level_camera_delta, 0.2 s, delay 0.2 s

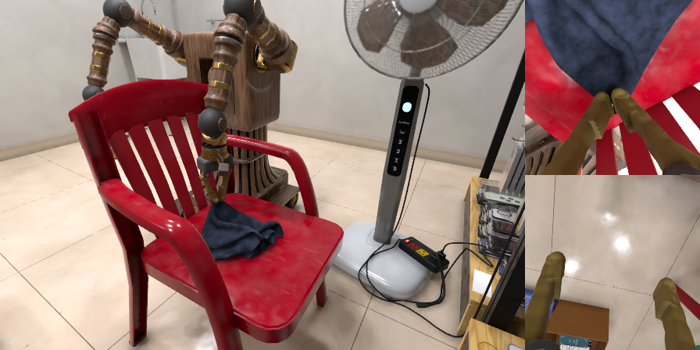R -577 374 1001, 0 100 0, 83 0 -56, 100. L -125 390 694, 0 100 -2, -79 -1 -62, 1. Camera 826, 0 42 91, 100 0 0

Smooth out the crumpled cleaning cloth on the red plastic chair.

R500500500500500500500 L524421481495482500499
